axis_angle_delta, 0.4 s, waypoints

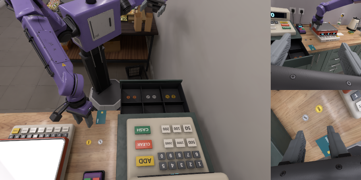R 541 -461 165, 19 -19 -96, -91 -40 -10, 44. L 388 146 393, 28 -96 -7, -96 -28 3, 94. Camera 815 -472 709, -35 44 -83, 74 67 5

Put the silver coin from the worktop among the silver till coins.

right position: 5.2 -0.5 -8.9; rotation: -0.16 0.02 0.99 28.2
left position: 0.0 0.0 0.0
